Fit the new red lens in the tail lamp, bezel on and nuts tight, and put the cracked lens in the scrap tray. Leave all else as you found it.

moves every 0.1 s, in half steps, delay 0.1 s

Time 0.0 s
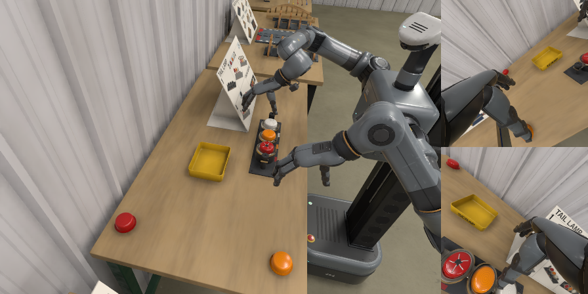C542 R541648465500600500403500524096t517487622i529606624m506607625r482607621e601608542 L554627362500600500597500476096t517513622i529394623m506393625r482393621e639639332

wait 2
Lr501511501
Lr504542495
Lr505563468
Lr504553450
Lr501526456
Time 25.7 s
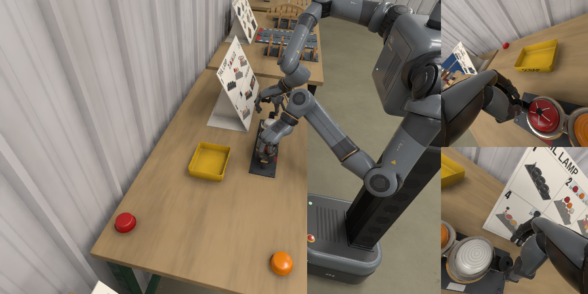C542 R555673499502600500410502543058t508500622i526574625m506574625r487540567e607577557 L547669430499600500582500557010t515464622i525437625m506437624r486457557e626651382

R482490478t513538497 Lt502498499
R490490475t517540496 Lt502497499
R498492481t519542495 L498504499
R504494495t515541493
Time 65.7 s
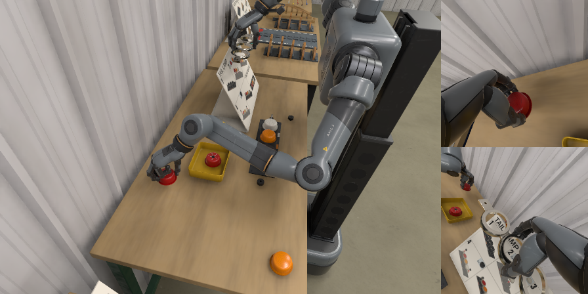C542 R527609520500600500402500480070t517505624i528591625m506591624r486543556e609554592 L463669407499600500598501522045t516486624i526423625m506424625r487458556e569637373

L564486584501532498500
L564488584501532498500e519502493
L566488584501528498500e513502495
L568490585501528498500
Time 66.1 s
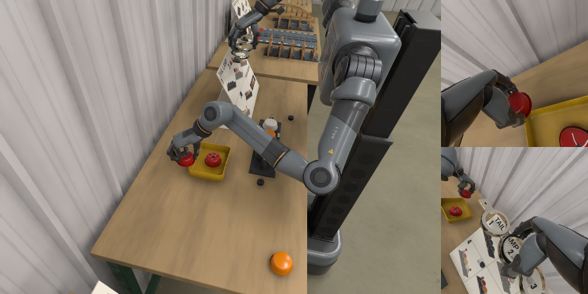C542 R527609520500600500402500480070t517505624i528591625m506591624r486543556e609554592 L477667425500600500600500499045t516486624i526423625m506424625r487458556e573638371

L566492584501526498500
L564492584500524500500t502483498r500499500
L563494581500522500500
L557500571501516498500
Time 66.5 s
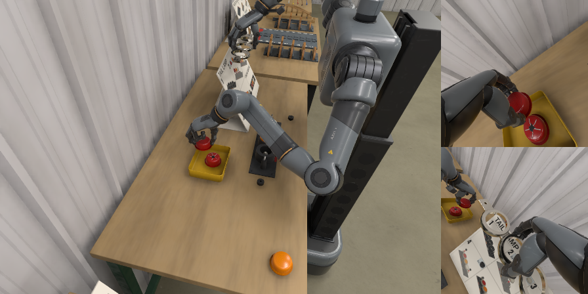C542 R527609520500600500402500480070t517505624i528591625m506591624r486543556e609554592 L492665444499600499598500480045t517486624i526423625m506424625r486458556e575640374

L546504557501512498500
L530508539501508498500
L517510521
L507508508502502501500
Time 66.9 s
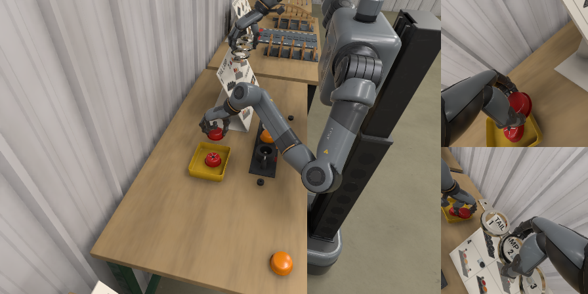C542 R527609520500600500402500480070t517505624i528591625m506591624r486543556e609554592 L501666455500600500596500472045t517486624i526423625m506424625r486457556e575642377

hold
hold
hold
B497500500
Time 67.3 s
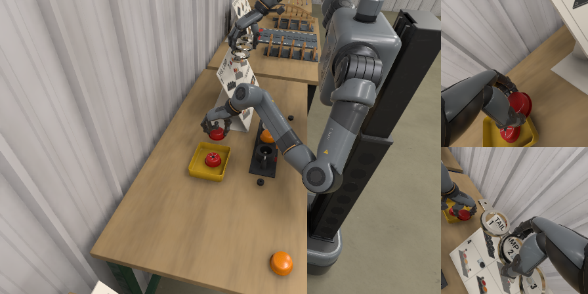C542 R527609520500600500402500480070t517505624i528591625m506591624r486543556e609554592 L502666455500600500596500471045t517486624i526423625m506424625r486457556e576642376

B487500500
B473500500
L508496497500500500500 B460500500
B450500500
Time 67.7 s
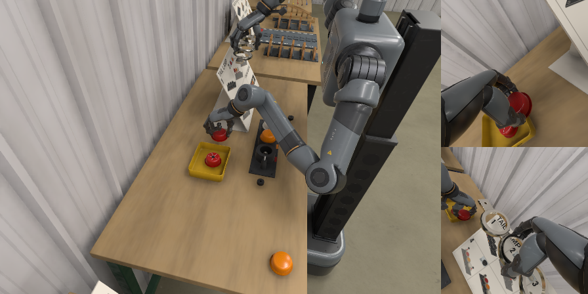C542 R533610518501600500402501480070t517505624i528591625m506591624r486543556e620555590 L508667454501600500596499471045t517486624i526423625m506424625r486457556e586642374

B443500500
B441500500
B444500500
L497500501 B449500500
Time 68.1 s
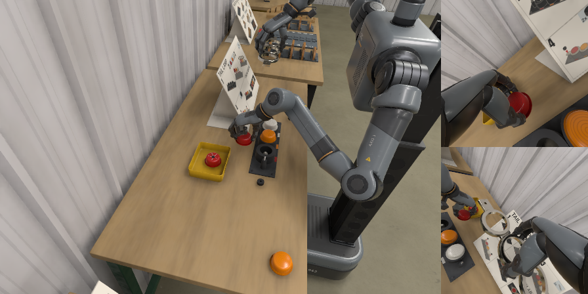C542 R559609512500600500402500480070t517505624i528591625m506591624r486543556e644554584 L534666447500600500596500471045t517486624i526423625m506424625r486457556e610642368

B458500500
B470500500
B484500500
hold
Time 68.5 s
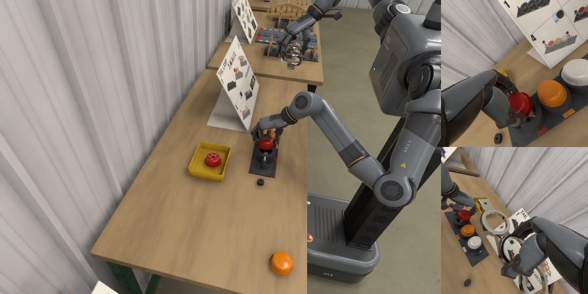C542 R575608508499600500402500480070t517505624i528591625m506591624r486543556e657554581 L550666444500600500596500471045t517486624i526423625m506424625r486457556e623642365

hold
hold
hold
hold
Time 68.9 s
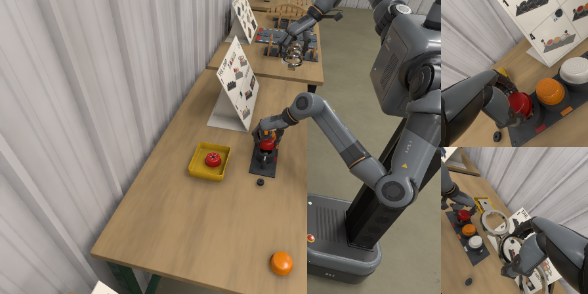C542 R574609508500600500402500480070t517505624i528591625m506591624r486543556e658554581 L549667444501600500596499471045t517486624i526423625m506424625r486457556e624642365

hold
hold
hold
hold
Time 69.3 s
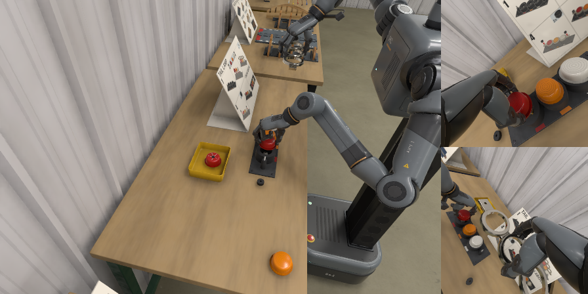C542 R575609508500600500402500480070t517505624i528591625m506591624r486543556e658554580 L550667443500600500596500471045t517486624i526423625m506424625r486457556e624642365

hold
L502506501
L500516500
L498522499
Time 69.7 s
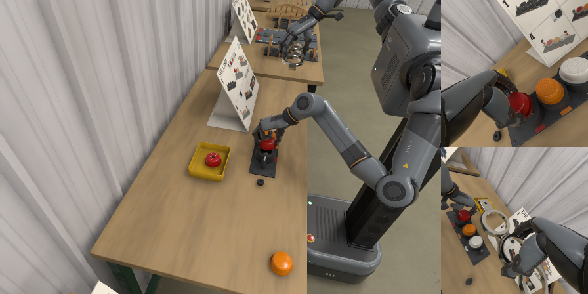C542 R575609508500600500402500480070t517505624i528591625m506591624r486543556e658554581 L550668444500600500596500471045t517486624i526423625m506424625r486457556e624643365

Rt502520499m499491500 L500524500
L500524500
L500520500
L500516500
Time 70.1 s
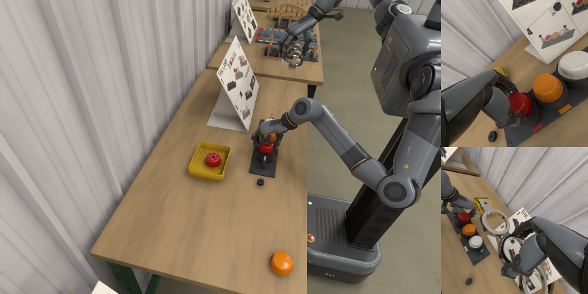C542 R575609508500600500402500480070t517505624i528591625m506591625r486543556e658554581 L550673444500600500596500471045t517486624i526423625m506424625r486457556e626643365

L500512500
L500510500
hold
hold
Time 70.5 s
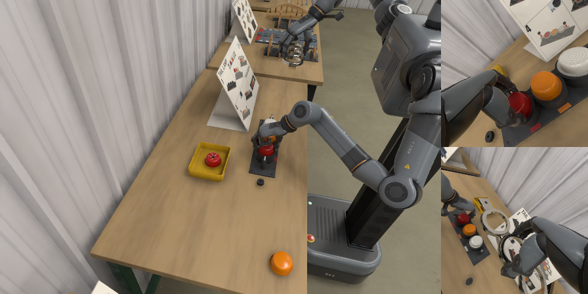C542 R575609508500600500402500480070t517505624i528591625m506591625r486543556e658554581 L550675444500600500596500471047t516487624i526423625m506423624r486457556e626643365

Lt501491499i500504499m500503499
Lt500501500i500501500m500501500
Li500499500m500499500
Lt500501500i500498500m500498500
Lt500501500i500498500m500497500
Lt500502500i500497500m500497500
Lt500504500i500495500m500495500r500501504
Lt500502500m500495500r500501505
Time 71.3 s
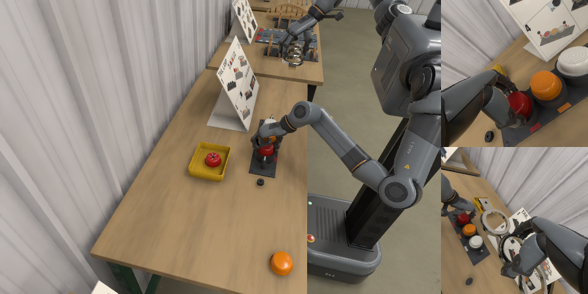C542 R575609508500600500402500480070t517505624i528591625m506591625r486543556e658554581 L550675444500600500596500471052t516489624i527421625m506421624r486457557e626643365

Lt501500500m500496500r500501505
Lm500499500r500501505
R498504495 L500492500t500504500i500495500m500495500r500501505
R495512487 L500478500t500504500r500501504
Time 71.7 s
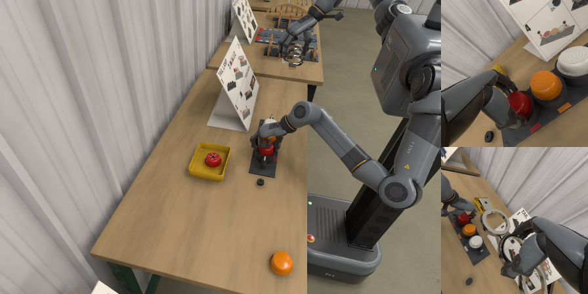C542 R575609508500600500402500480070t517505624i528591625m506591625r486543556e657555580 L550675444500600500596500471057t517490624i527417625m506416624r487459563e626643365

R489528473 L499466493500498500500
R479548455 L495460482500496500500
R474564443 L488472459500490500500t500494500i499506500m500506500r500500501
R470570437 L481496427500482500500t500489500i499512500m500512500
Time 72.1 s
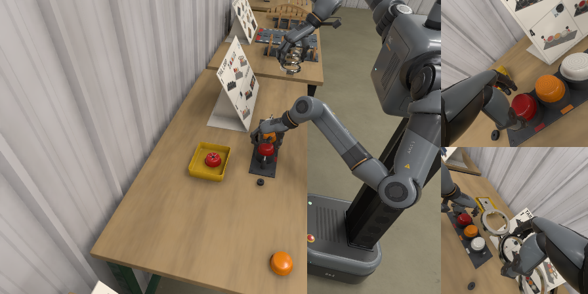C542 R572618501500600500402500480070t517505624i528591625m506591625r486543556e643556578 L549668441500600500596500474065t517494624i527413625m506412624r487460566e626642363

R471572435 L481520405500476500500t500489500i499512500m500512500
R472570434 L478534397500472500500t500490500i500505500m500506500e546484469
R474572434 L480540406499472502500t500498500i500504500m500505500e538488476
R471574435e417534447 L482544425499478502500t500498500i500503500e533494487
